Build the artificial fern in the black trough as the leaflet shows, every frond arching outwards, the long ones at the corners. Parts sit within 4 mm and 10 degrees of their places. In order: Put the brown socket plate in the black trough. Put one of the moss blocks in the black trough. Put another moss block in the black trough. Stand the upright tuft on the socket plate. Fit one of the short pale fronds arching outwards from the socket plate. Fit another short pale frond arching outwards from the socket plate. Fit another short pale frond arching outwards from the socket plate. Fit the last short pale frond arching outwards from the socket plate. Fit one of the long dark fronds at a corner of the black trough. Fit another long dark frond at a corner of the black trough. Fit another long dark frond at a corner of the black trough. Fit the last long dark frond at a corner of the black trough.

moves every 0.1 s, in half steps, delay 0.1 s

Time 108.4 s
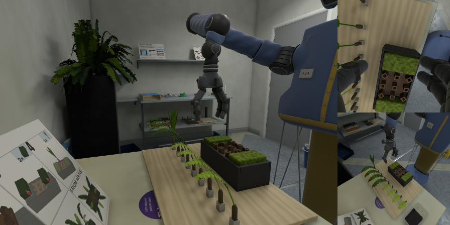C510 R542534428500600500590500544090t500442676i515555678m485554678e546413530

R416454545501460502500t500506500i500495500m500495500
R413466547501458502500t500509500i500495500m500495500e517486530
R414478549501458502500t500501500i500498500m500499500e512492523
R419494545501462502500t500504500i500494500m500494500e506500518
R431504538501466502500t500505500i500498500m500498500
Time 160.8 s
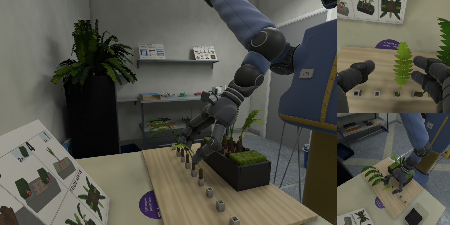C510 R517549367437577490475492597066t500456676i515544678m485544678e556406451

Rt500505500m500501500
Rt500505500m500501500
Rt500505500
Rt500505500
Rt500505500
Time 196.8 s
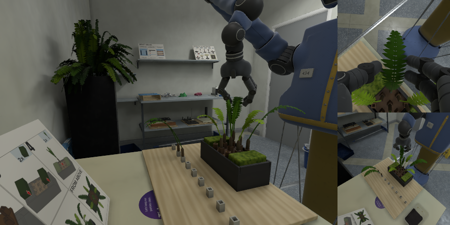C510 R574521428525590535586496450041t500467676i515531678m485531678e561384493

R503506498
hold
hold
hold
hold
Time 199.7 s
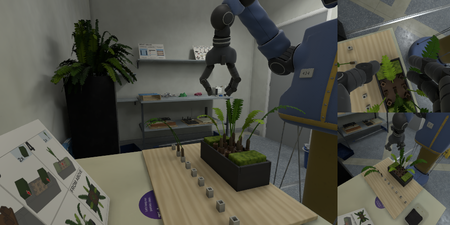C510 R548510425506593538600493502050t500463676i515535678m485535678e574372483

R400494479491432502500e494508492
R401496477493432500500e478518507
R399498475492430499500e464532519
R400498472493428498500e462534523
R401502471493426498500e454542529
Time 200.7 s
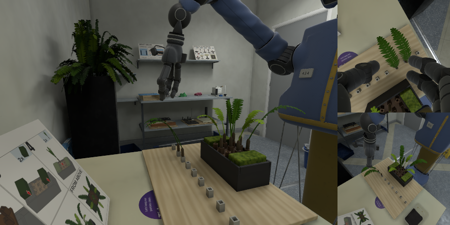C510 R497512411481597513527492596050t500463676i515535678m485535678e560386490

R431532474498432494500e454564515
R439540475496442495500e446578515
R451558481498458497500e444586512
R464574489499474498500e453578500
R478572491e459572498
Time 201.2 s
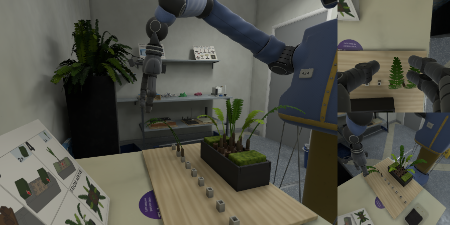C510 R480523405483599502475493597050t500463676i515535678m485535678e548402494

R490556493e465566503
R496534495e476548505
R500518500
hold
R503498498
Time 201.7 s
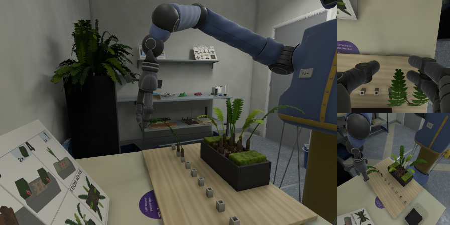C510 R477535404483599502473494596050t500463676i515535678m485535678e542415494

hold
R503498498500498500500
R502498499
hold
hold
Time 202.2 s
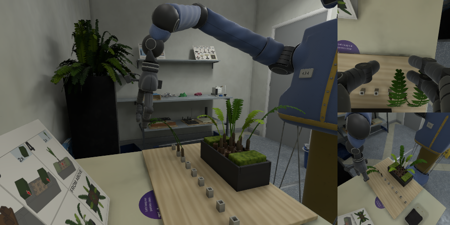C510 R477535404483599501472494596050t500463676i515535678m485535678e542415494

hold
R500508497
R499520498
R497530500
R499526498
R511508502500500503500
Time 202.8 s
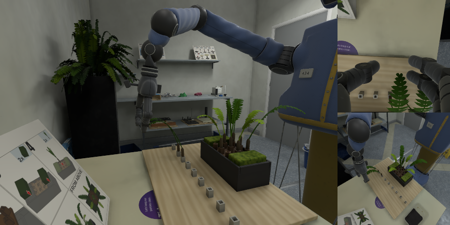C510 R476540404483599501472494596050t500463676i515535678m485535678e541417493

R524488505499500508500
R530476507497500510500
R535478507497500510500
R533482508497500510500
R533488508497500510500
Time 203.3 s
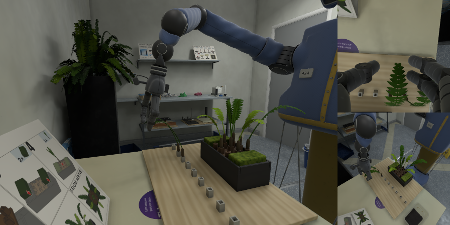C510 R482537405476597499472494596050t500463676i515535678m485535678e542415499

R533492508499500508500
R536494508499500508500
R536498508497500510500
R536502508497500510500
R535506507497500510500
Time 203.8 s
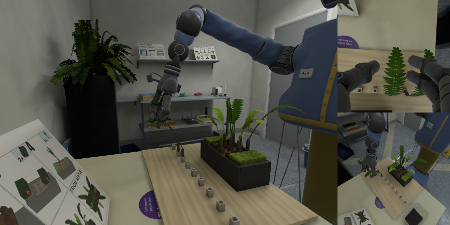C510 R490536408467594497473493596050t500463676i515535678m485535678e543412506

R535508507497500510500
R533512508497500510500e500500510
R530516507497500510500t500503500i500498500m500499500
R521514505m500498500
R508510501t500506499i500495499m500496499
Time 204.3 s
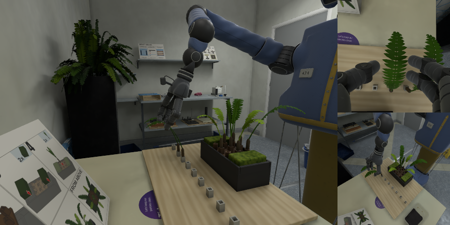C510 R498540410459591495474494596046t500465676i515534678m485534678e544411509

R498502497t500508498i500494499m500493499
R493500498t500499500i500500501m500500501
R495498496500500497500i500501501m500501501
hold
R500498500500500500500i500501500m500501500
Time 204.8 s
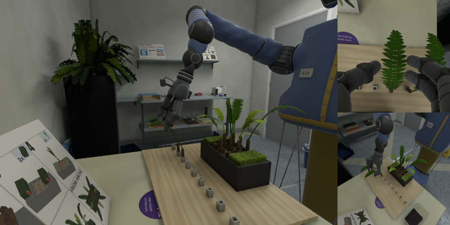C510 R497540410460592495474494596045t500465676i515532678m485532678e543412509

Rt500503500i500499500m500496500
Rt500504500m500495500
R502498499t500499500m500499500
Rt500502499i500498499m500498499
Rt500506499i500495499m500496499
Rt500509498i500494499m500495499
Ri500495499
Rt500508498i500494499m500494499
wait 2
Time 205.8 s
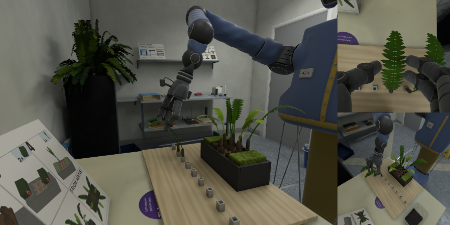C510 R497540410460591495474493596041t500467676i515530678m485530678e543412509

R504494502498500501500
R505488506496500501500
R505472506496500501500
R504458502
R502444499
R504434499500502500500e518470514
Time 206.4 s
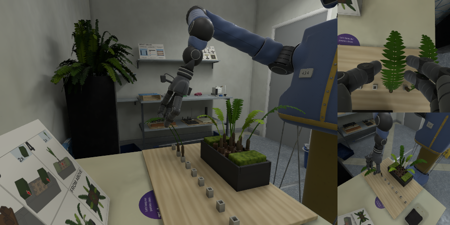C510 R497536411459591493474496596041t500467676i515530678m485530678e545410513

R518418497497502500500e526458515
R535408494497502500500
R559408489
R577418483501500502500
R585424477500500503500
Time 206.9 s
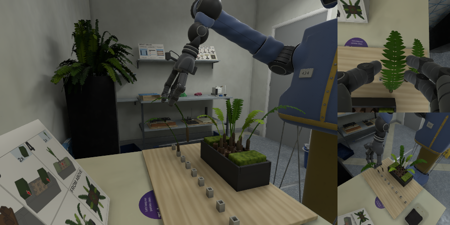C510 R504515410459591492475497597041t500467676i515530678m485530678e552398517

R585426474500500503500e538448487
R586428469501494502500
R583432461501488502500
R570444443500476500500
R552460426500462500500e509488486
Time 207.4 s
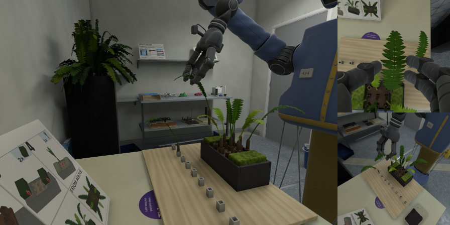C510 R526496403456589490471497596041t500467676i515530678m485530678e563384513

R538480417500450500500e494504489
R533492413499440498500e482520496
R539502419499436498500
R548512430499438498500
R544540445499450498500
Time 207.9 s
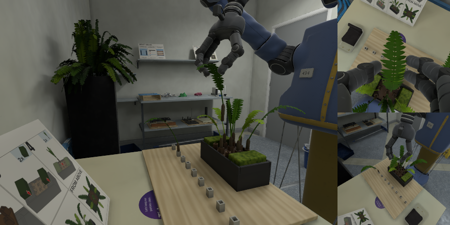C510 R538491380467590470428496569041t500467676i515530678m485530678e561385509

R532570459499462498500
R517586473499478498500e460552480
R505584484
R501562492
R500538497500500500500
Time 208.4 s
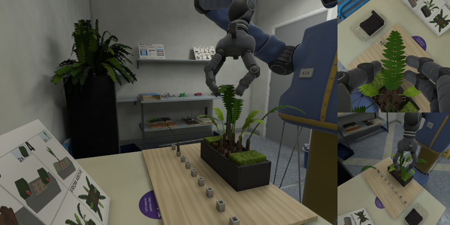C510 R543510372476590464414497551041t500467676i515530678m485530678e552396504

R502520499
R503510498
R503504498
hold
hold
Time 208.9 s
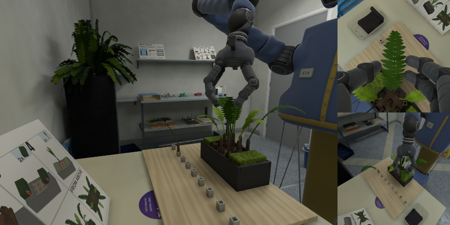C510 R543514372476590464414497551041t500467676i515530678m485530678e551398503

hold
R503500498
R503504498501500502500
R503506498
R503508498
R504510499501500502500
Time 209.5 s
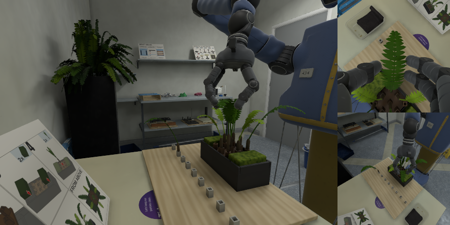C510 R543516372475590464414496551041t500467676i515530678m485530678e551398502

R504510499
R504508499
R504508499
R503508500
R502510499
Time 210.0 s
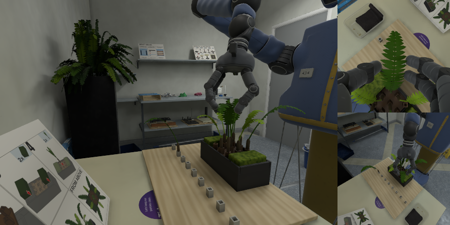C510 R543519372475590465414496551041t500467676i515531678m485530678e550399501

R503510498
R504510499
R504508499
R503508500
R503506500
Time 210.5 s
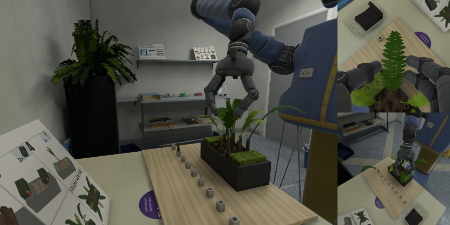C510 R543522372475590464414496551041t500467676i515531678m485530678e549401500

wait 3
Rt500504499i500497499m500497499
Rt500501500i500499500m500499500
Rt500498500i500502500m500502500
Rt500497500i500503500m500503500
Rt500496500i500504500m500504500
Rt500496500i500505500m500506500
